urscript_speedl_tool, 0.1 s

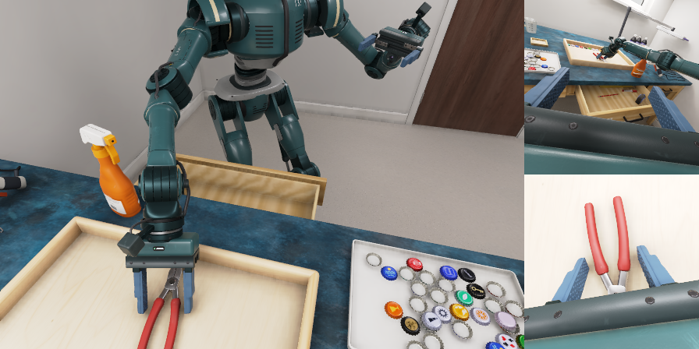R -168 501 247, 0 81 -58, -100 0 0, 68. L 313 258 792, -67 7 -74, -74 -11 66, 110. Camera 643, 0 64 76, 100 0 0

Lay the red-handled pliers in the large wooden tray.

speedl(in_tool([0.043, -0.005, -0.117, 0.00, 0.00, 0.00]), a=5) # right
rq_move(98) # right
speedl(in_tool([0.000, 0.000, 0.000, 0.00, 0.00, 0.00]), a=5) # left
rq_move(0) # left
